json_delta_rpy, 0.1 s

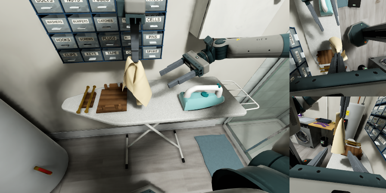R 513 -250 1110, 2 91 -41, 100 -2 0, 84. L 516 -112 1229, 1 5 -100, -98 20 0, 2. Base. Camera 133 -28 1422, 68 -21 -71, -30 -95 0

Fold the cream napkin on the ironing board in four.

{"left": {"grip": 0.02}}
